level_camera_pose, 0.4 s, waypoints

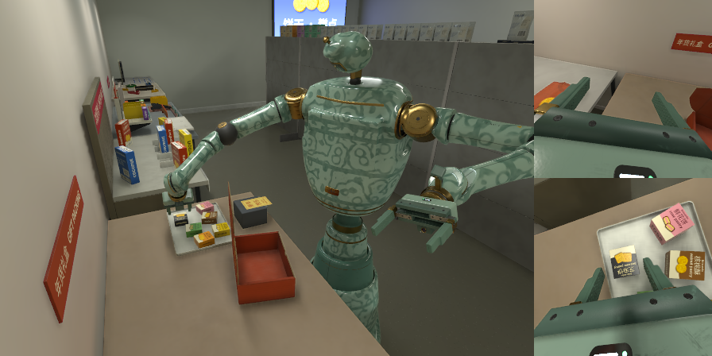R -369 668 1158, -18 84 51, 95 0 33, 69. L 270 387 552, -74 22 -64, -60 21 77, 110. Base. Camera 742, -1 42 91, 100 1 0
R408667539482584551595500533069 L567597388426522436440521577110 B500500500

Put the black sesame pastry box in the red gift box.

R406678543481584551594501533065
